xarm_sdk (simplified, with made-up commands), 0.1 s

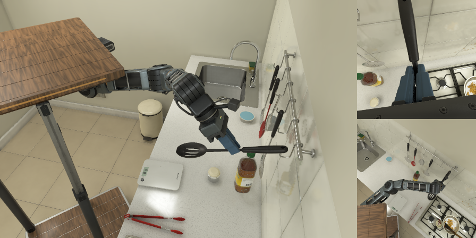R 517 -753 594, 38 -55 -75, -73 -67 12, 8. Camera 96 -1115 1179, 40 63 -67, 85 -53 1
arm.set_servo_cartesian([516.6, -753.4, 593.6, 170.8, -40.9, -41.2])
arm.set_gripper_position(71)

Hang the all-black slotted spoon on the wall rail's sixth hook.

arm.set_servo_cartesian([515.9, -753.2, 587.7, 171.3, -39.8, -41.5])
arm.set_gripper_position(0)
